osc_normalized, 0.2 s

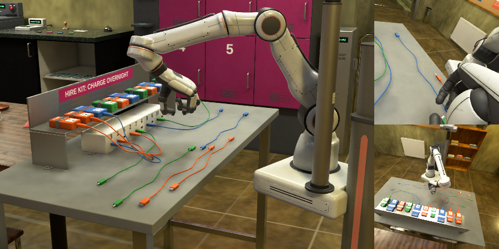R 444 287 927, 18 -10 -98, -53 -85 -1, 10, tips 24 44 155, 25 89 156, 9 62 105, -14 57 93, -30 55 84. Base. Camera -864 1466 1401, 70 -66 -28, -68 -73 0

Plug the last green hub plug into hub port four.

[-0.284, 0.091, -0.001, 0.019, 0.004, -0.371, 0.85, 0.000, 0.000, 0.000, 0.000, 0.000, 0.000, 0.000, 0.000, 0.000, 0.000, 0.000, 0.000, 0.000, 0.000, 0.000, 0.000, 0.000, 0.000]
